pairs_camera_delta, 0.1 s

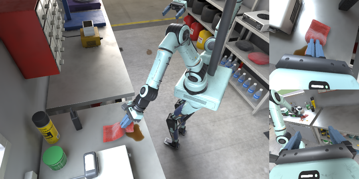R 236 -492 1171, -63 75 -23, -71 -44 55, 94. L -55 178 904, -53 73 42, -38 -66 65, 7. Camera 844, 0 -70 -72

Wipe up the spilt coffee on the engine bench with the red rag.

R: position x=+0 y=+0 z=+0 | L: position x=+50 y=+1 z=+4 rotation rx=+0.5 ry=+4.5 rz=+4.0 grip=-1
